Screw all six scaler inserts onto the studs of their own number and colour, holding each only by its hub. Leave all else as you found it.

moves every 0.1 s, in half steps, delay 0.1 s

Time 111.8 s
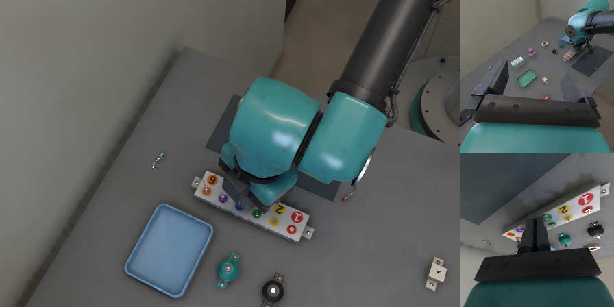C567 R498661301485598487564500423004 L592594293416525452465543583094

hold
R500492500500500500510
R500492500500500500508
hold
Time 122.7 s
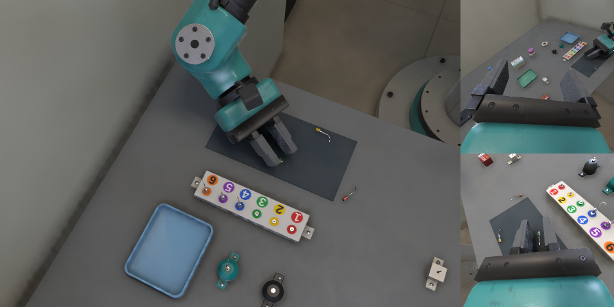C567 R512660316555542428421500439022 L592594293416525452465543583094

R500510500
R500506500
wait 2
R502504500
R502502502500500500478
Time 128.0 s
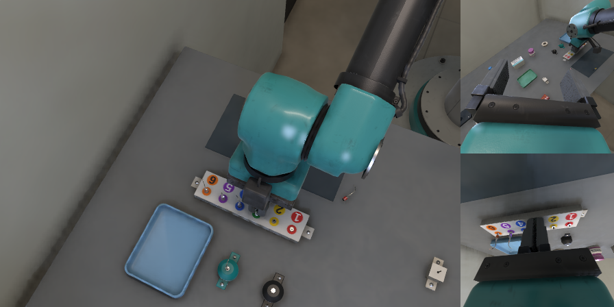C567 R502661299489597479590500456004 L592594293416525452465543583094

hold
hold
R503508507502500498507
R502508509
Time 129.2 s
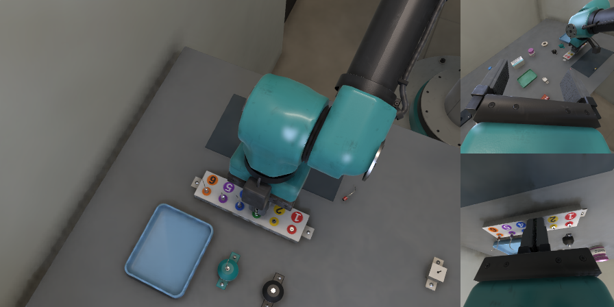C567 R503661299489598481586500449004 L592594293416525452465543583094

R505506497500538498500
R505504497500536498500
R505504497500534498500
R503498496500522498500
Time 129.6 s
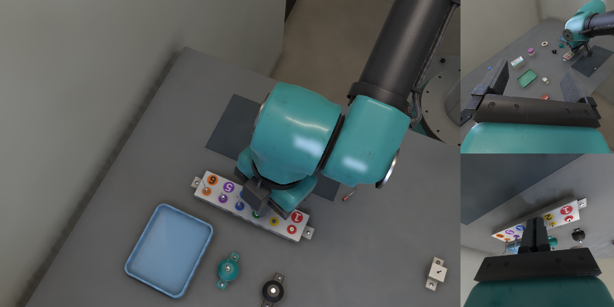C567 R504661298485598486569500427003 L592594293416525452465543583094

R502494498
R500492500
L500500500
hold
R500492500500500500500
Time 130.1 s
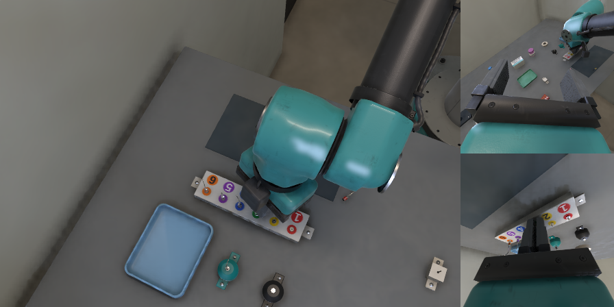C567 R504661298485598487564500423003 L592594293416525452465543583094

hold
hold
R500492500500500500510
R500492500500500500509
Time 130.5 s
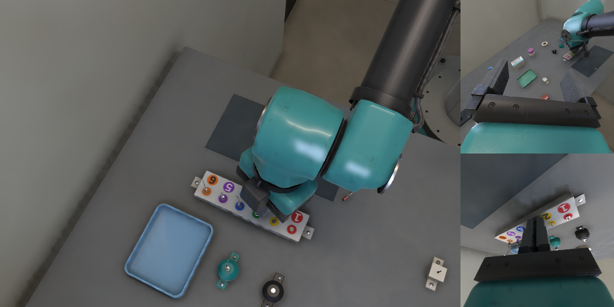C567 R504661298485598488564500423003 L592594293416525452465543583094

hold
R502502500
hold
hold
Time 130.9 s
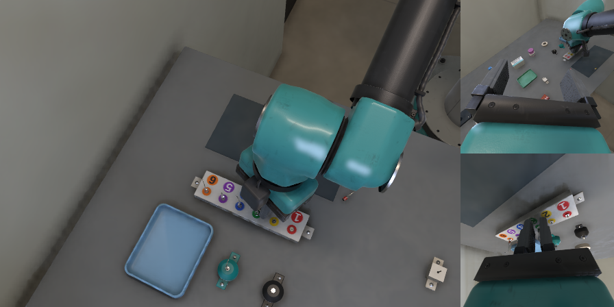C567 R504660298485598488564500423012 L592594293416525452465543583094

hold
R502500502
R505496505
R507488505
R509482508
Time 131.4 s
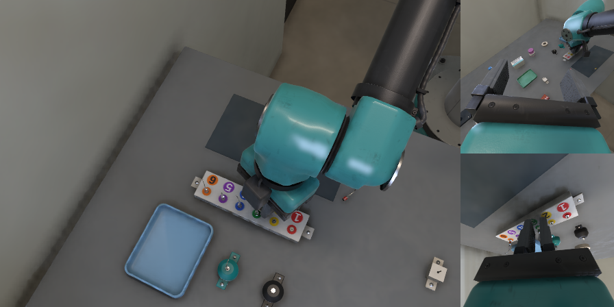C567 R504659299485598488564500423012 L592594293416525452465543583094

R510472510504494503500
R512466512509488504500
R515468519519478508500
R517474528530466512500
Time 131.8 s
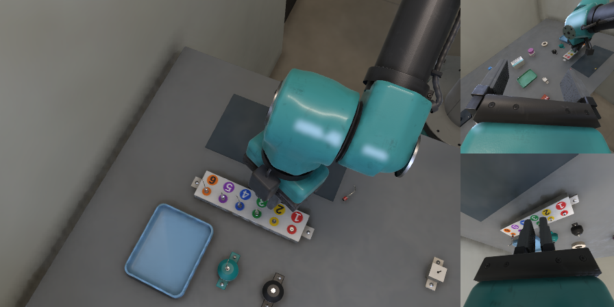C567 R507654301484598490567504426012 L592594293416525452465543583094

R520480534540454514500
R523488541550446513520
R524490543554444514500
R524494543557442513500
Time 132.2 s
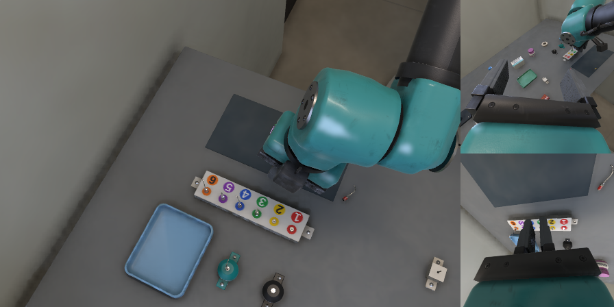C567 R511649308474596512586528457015 L592594293416525452465543583094

R524498543559444511500
R525498541559446509500
R523500541562446507500
R521504541562448505500
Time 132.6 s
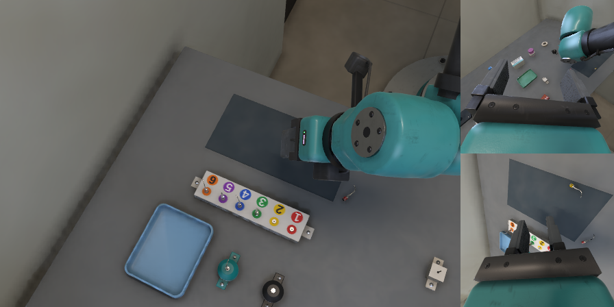C567 R516648317456582536590542512032 L592594293416525452465543583094

R523508539564448504500
R524508537565450502500
R522514533561456501500
R519518530555462502500
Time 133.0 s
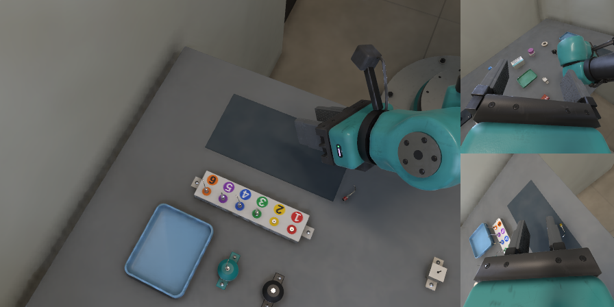C567 R521649326437559549573525563032 L592594293416525452465543583094

R514522523540470501500
R510522514526480501500
R507520507514490501500
R504516503
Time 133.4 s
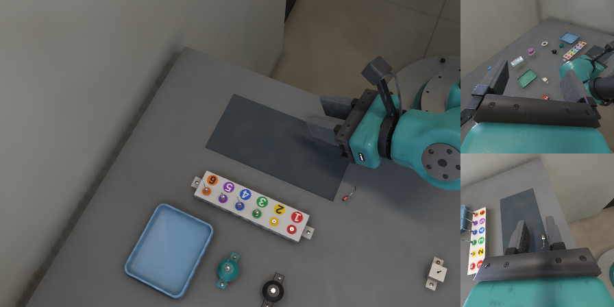C567 R525653331424543550556502583032 L592594293416525452465543583094

R500510500502500500500
hold
hold
hold
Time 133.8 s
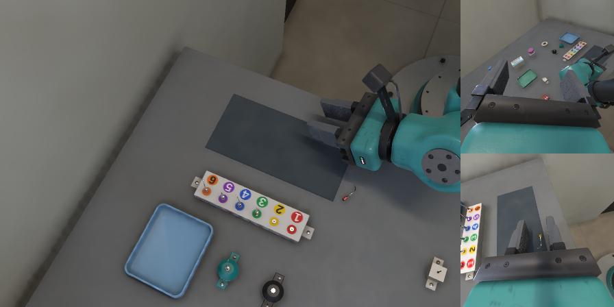C567 R525656331424541550554500584032 L592594293416525452465543583094

R500506500500500500490
R500512500500498500500
R500520502
R500522502500498500500
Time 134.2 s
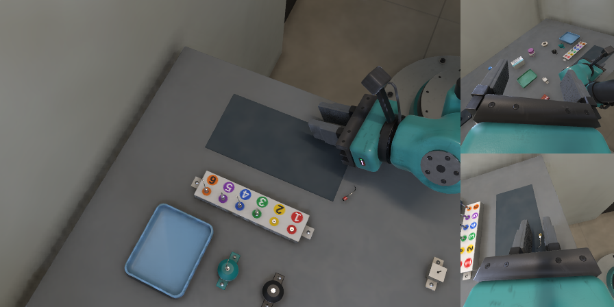C567 R525657331423541549554500584022 L592594293416525452465543583094

R500520500
R500514500
R500510500
R500508500
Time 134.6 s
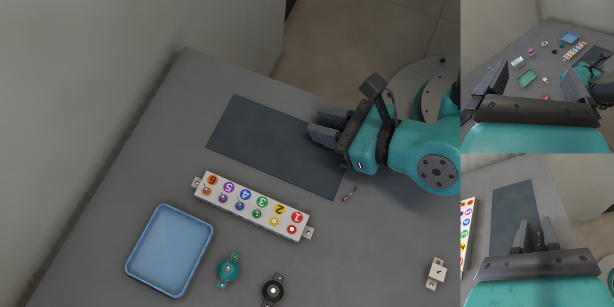C567 R525661331423541549553500585022 L592594293416525452465543583094

hold
hold
R498504500
R498502498498500498478
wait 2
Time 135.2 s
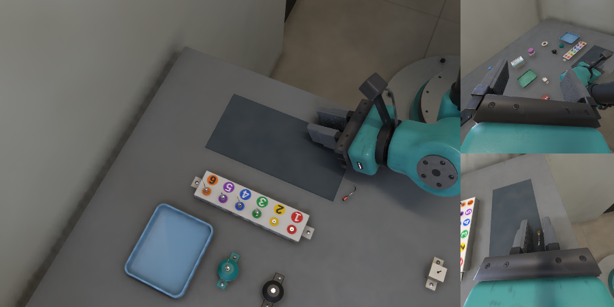C567 R525661331423541549553500585021 L592594293416525452465543583094

hold
hold
hold
hold
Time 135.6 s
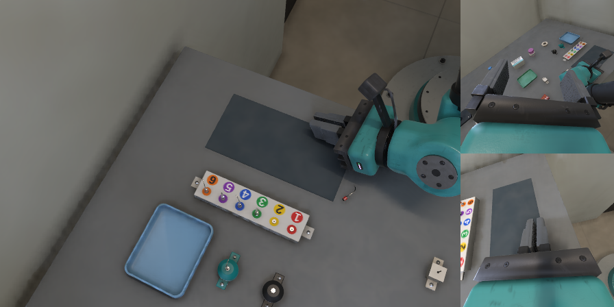C567 R525661331423542548553500585004 L592594293416525452465543583094

hold
R500494500
R498486500
R496474497494504499500
R495466493487508495500
R492462486473518493500
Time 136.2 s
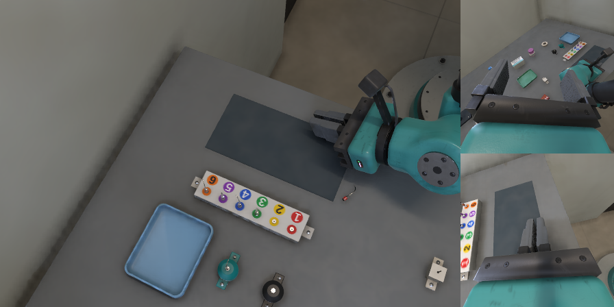C567 R525658331424543548554502584004 L592594293416525452465543583094

R488466479459526488500
R487470471450532487500
R486476465442538483500
R485482463438540482500
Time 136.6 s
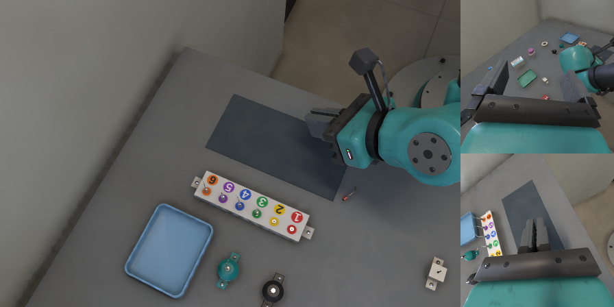C567 R522651326436562546569519570004 L592594293416525452465543583094

R483484460436542482500
R483492458439542480500
R483496458441544479500
R481500458441546479500
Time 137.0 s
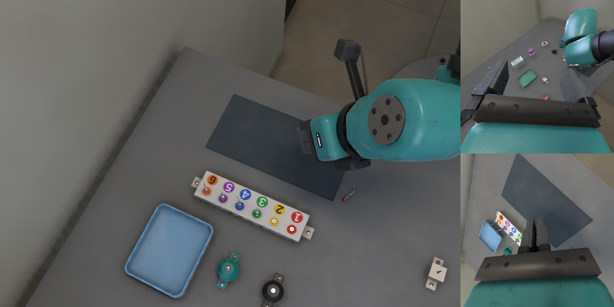C567 R519648318459587528589533531004 L592594293416525452465543583094

R481504458443546479500
R481508458445546478500
R481512458448544476500
R479518458455538479500
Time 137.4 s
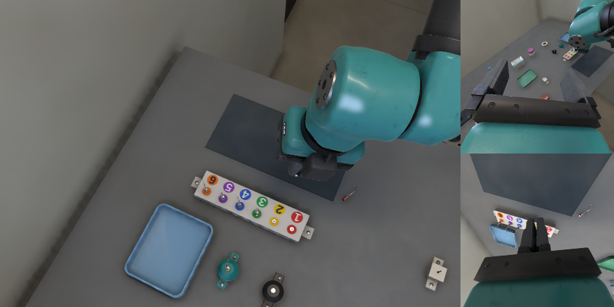C567 R515649308478598498596521484004 L592594293416525452465543583094

R479524459466532484500
R482530466478522490500
R487530473487512495500
R493524480
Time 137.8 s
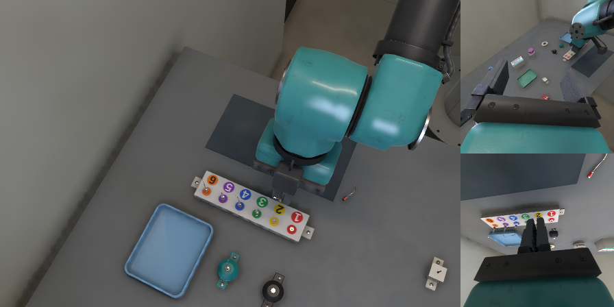C567 R510654300487596476591502458004 L592594293416525452465543583094

R494516489
R497510493
R498506498
R500504498
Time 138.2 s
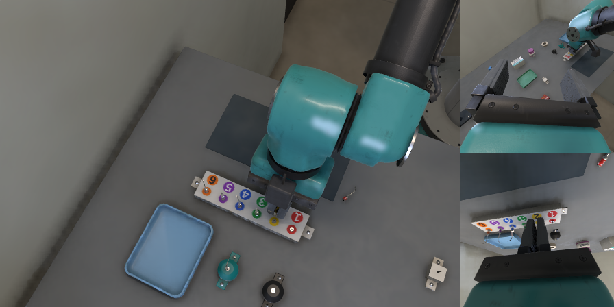C567 R509657297487596474590500456004 L592594293416525452465543583094

hold
R500502500
hold
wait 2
R498506498
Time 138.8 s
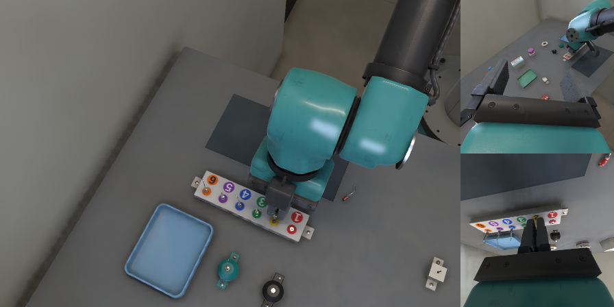C567 R509658296487596474590500456004 L592594293416525452465543583094

R497512495
R498512498
R500508500
R500508502503500496500
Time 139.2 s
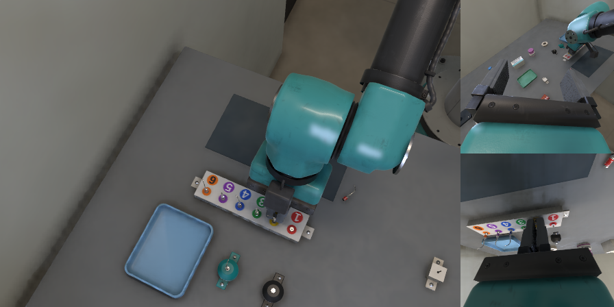C567 R509660296487596474590500456004 L592594293416525452465543583094

R502508502507500495500
R502506502509500496500
R500504502511500496500
hold
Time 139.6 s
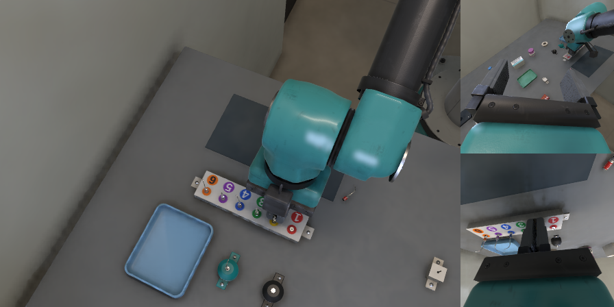C567 R509661296490597478590500456004 L592594293416525452465543583094

hold
hold
R501506504502502500507
hold
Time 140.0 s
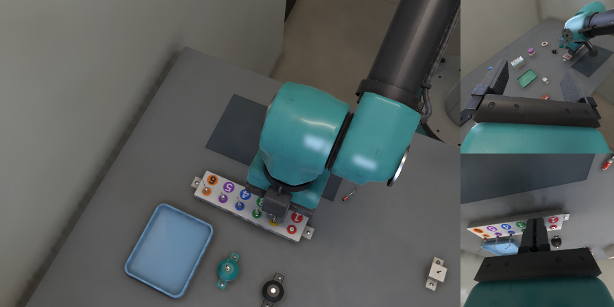C567 R509661296490597480590500456004 L592594293416525452465543583094

hold
R500506500
hold
hold
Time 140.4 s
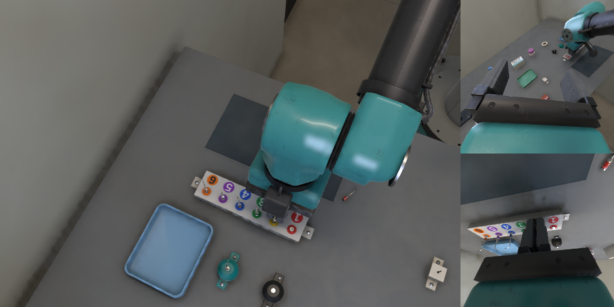C567 R509661296490598480590500456004 L592594293416525452465543583094

R500506500500514498490
R502506498502530498500
R505504497502536498500
R505504497500538498500
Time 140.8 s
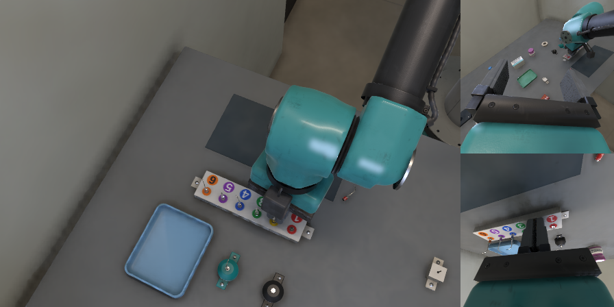C567 R509661296488598483583500444004 L592594293416525452465543583094

R505504497500538498500
R505504497502534498500
R502498498502520498500
R500494500
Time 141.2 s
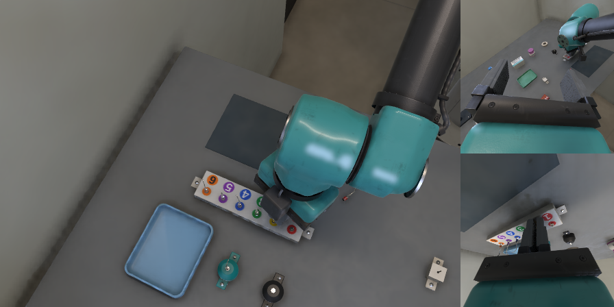C567 R510661295485598487565500424004 L592594293416525452465543583094

R500492500500502500500
hold
hold
R500492500498500502510
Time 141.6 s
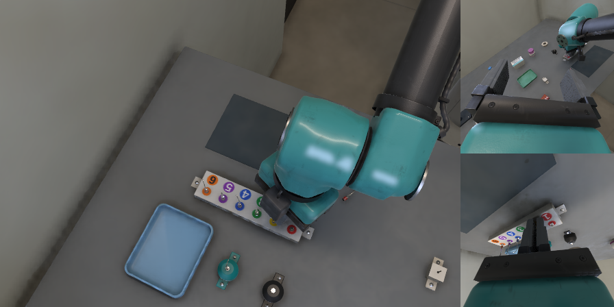C567 R510661295485598488564500423004 L592594293416525452465543583094

R500492500498500502509
R500496500500500500500
hold
hold
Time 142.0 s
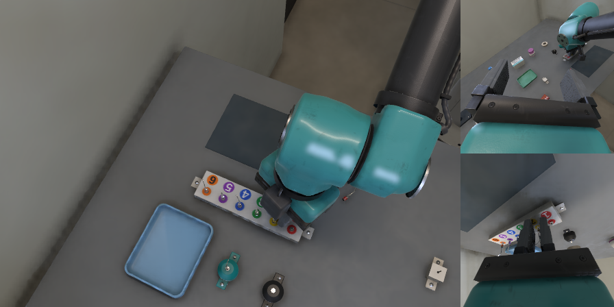C567 R510660295485598487564500423013 L592594293416525452465543583094

hold
R502500502
R505496505
R507488505
R509480506
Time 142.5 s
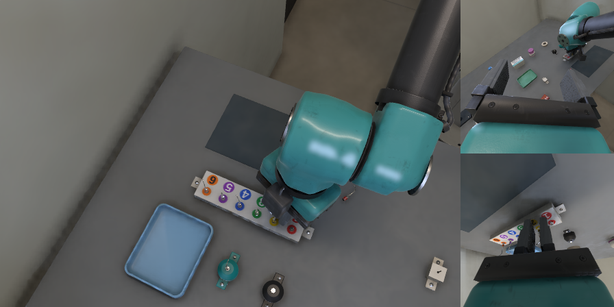C567 R511659296485598487564500423013 L592594293416525452465543583094

R511472506496504497500
R511466506491510494500
R514468503483522491500
R516472499474536485500
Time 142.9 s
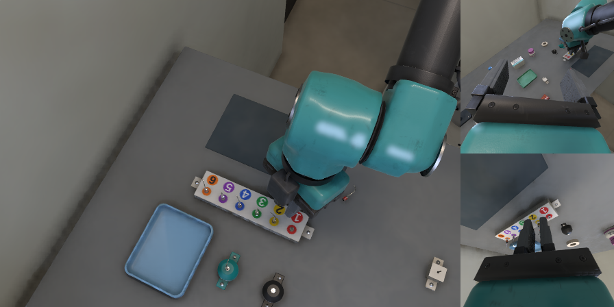C567 R513653297487598483560494420013 L592594293416525452465543583094

R521480498466548477500
R522488500460556472519
R522490500461562468500
R520492502462562466500
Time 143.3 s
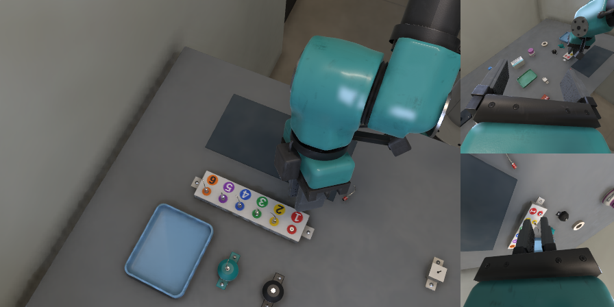C567 R518649296492592462522464409020 L592594293416525452465543583094

R520494502462564466500
R520494502464564465500
R520494502466562463500
R520496502466564463500
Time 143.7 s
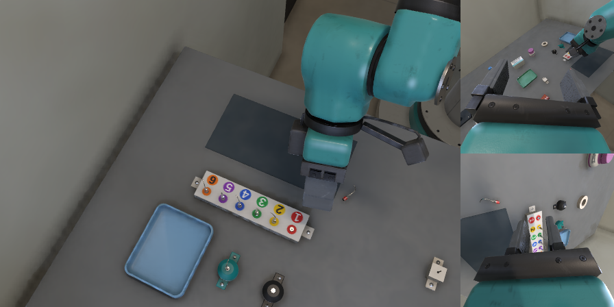C567 R522648297491580441467441426032 L592594293416525452465543583094

R520498502466564463500
R518500503466562463500
R515502505466562465500
R518502503466562465500
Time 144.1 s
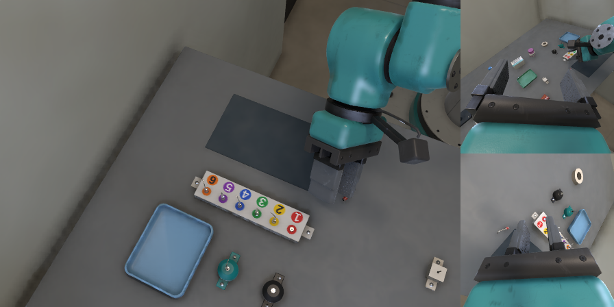C567 R526647297479567429424443469032 L592594293416525452465543583094

R517506505464564465500
R517508507463564467500
R517510507461562468500
R515510507461562470500
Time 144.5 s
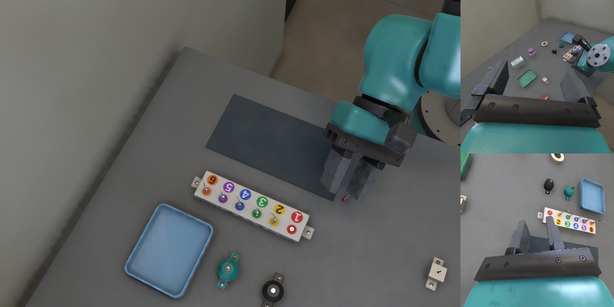C567 R530649298459554427410465525032 L592594293416525452465543583094

R515514509462558475500
R515518509465552479500
R511522508472540485500
R507522503481526492500
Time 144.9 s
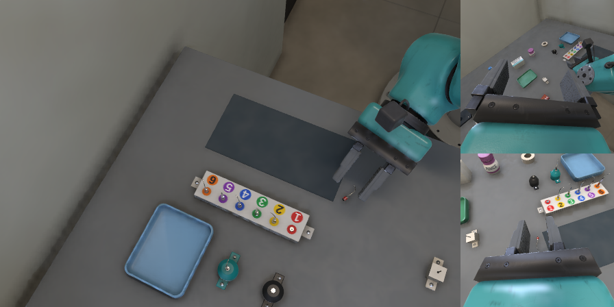C567 R533652300438544435425493566032 L592594293416525452465543583094

R504520503491514496500
R502516500
R500510500
R500502500500500500500
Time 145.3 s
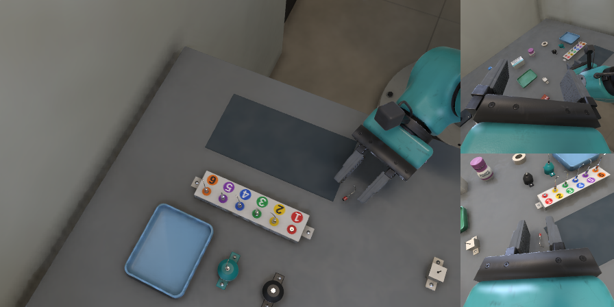C567 R534656301434542438431500573032 L592594293416525452465543583094

hold
R500500500
R498502500500500500490
R498506500500506500500
